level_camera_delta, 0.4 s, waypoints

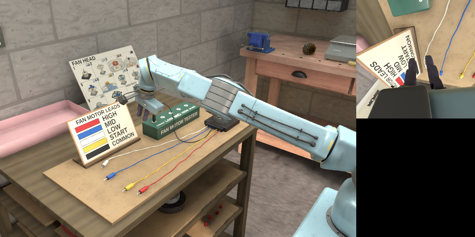R -141 532 1098, -25 95 17, 75 30 -59, 19. Base. Camera 1484, 0 45 89, 100 0 0

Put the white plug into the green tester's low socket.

R479523471464527523500 B500500500
